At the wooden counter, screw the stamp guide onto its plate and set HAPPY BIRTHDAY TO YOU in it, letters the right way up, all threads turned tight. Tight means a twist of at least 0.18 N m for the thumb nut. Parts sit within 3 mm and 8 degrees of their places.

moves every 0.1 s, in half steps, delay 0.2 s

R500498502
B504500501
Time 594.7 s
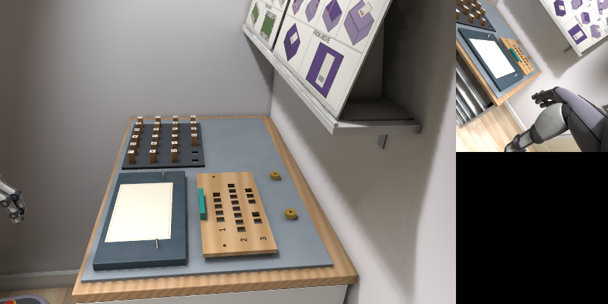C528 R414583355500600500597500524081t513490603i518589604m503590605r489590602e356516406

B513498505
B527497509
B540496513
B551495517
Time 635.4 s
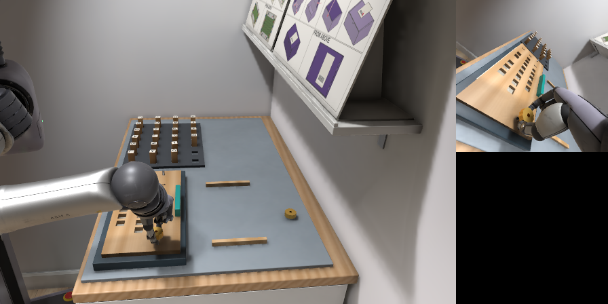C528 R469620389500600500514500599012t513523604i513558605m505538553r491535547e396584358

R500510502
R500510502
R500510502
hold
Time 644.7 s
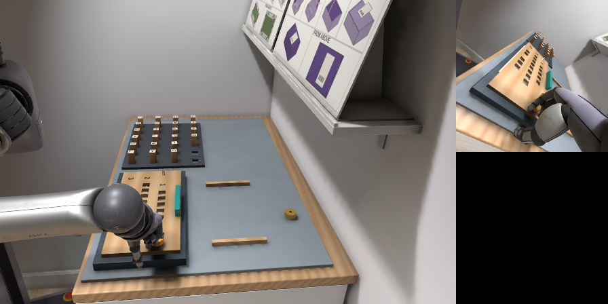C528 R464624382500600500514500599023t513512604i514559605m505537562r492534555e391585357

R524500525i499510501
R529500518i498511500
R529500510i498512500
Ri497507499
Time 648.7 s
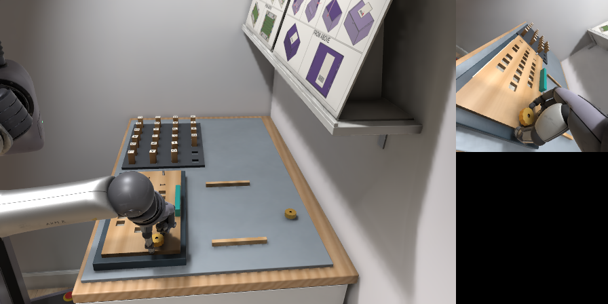C528 R469624390500600500531500595023t513515604i512564605m505537562r492533555e392585357

Rt500501500i500499500m499500500r500501500
Rt500505500i500495500m500500499r500501500
Rt500499501i500502501m500500501r500500501
Rt500503500i500497500
R500500502500502500500t500504500i500496500
hold
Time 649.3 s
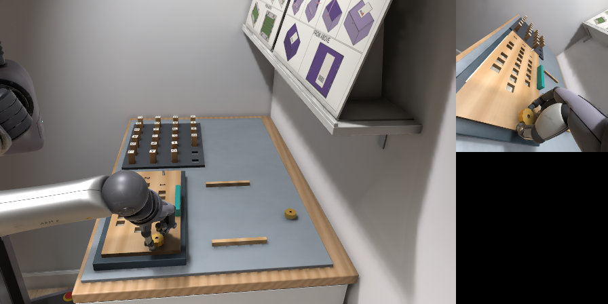C528 R469624390500600500533500594017t513519604i513560605m505536562r492534555e391585357

Rt500499500i500496500
Ri500496500
Rt501515496i502487496m500500499r500500499
R500498502500510500500t503530489i505473488m500500497r500500497
R500498502500528500500t505540481i507465480
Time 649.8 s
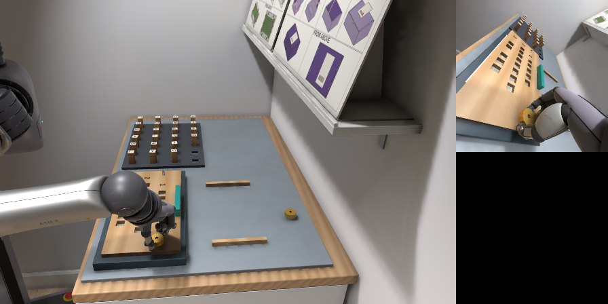C528 R469624390500600500534500594015t513519604i513556605m505536562r492534555e391585357

R498498502500544500500m500500497
R497498504500554500500i507465480m500500497r500500498
R499498504500556500500r500500498
R499498504500558500500t506538481m500500497r500500498
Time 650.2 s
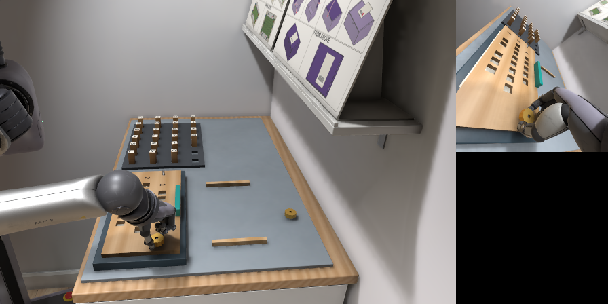C528 R469624390500600500549500587011t512522604i513555605m505536559r492534553e386586357

R499498504500558500500
R500498502500558500500t509538481m500500497r500500498
R502498502500558500500
R502498502500560500500
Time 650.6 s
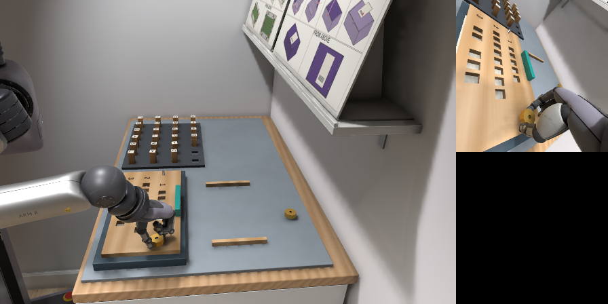C528 R469624390500600500579500562011t508522604i514554605m505537555r492534550e380585356

R500498502500560500500t511538480m500501499r500501498
R500498502500560498500
R499498504500558500500
R499498504500558500500
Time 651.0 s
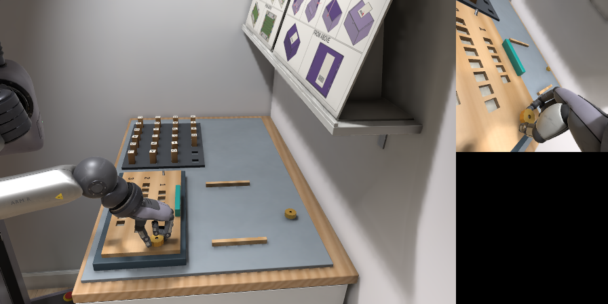C528 R469624390500600500594500535011t510522604i514555605m505537553r492534548e377584356

R501498504500558500500i506465480r500501499
R501498504500560500500
R501498504500560500500
R499498504500560500500
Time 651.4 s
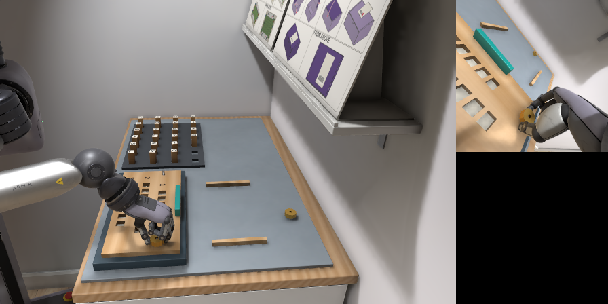C528 R469624390500600500600500497011t511522604i513555605m505537553r492536547e379583356

R499498504500558500500
R499498504500558500500
R501498504500558500500
R501498504500560500500t510538480i507465480m500500499r500501500
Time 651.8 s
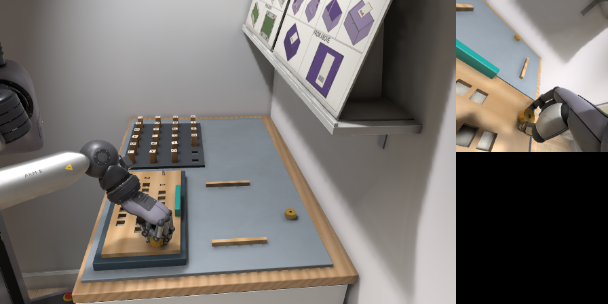C528 R469624390500600500593500463011t511522604i513555605m505537553r492536547e384582356

R501498504500560502500
R501498504500560502500
R501498506500558502500
R501498506500558500500
